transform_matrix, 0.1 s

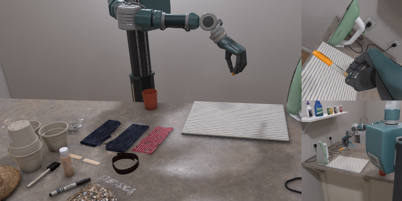R 688 37 1128, 0 0 -100, 81 59 0, 6, tips 15 34 125, 21 56 126, 4 56 126, -13 53 121, -28 51 109. Camera 1572 -815 1558, -81 42 -41, 49 86 -10
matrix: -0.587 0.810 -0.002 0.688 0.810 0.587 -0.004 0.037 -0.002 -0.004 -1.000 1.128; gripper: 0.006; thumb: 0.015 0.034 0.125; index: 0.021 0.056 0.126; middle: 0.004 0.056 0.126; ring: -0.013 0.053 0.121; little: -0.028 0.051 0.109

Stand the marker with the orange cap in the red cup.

matrix: -0.559 0.829 -0.003 0.677 0.829 0.558 -0.042 0.030 -0.033 -0.026 -0.999 1.128; gripper: 0.000; thumb: 0.014 0.047 0.121; index: 0.020 0.049 0.123; middle: 0.004 0.050 0.123; little: -0.027 0.051 0.109
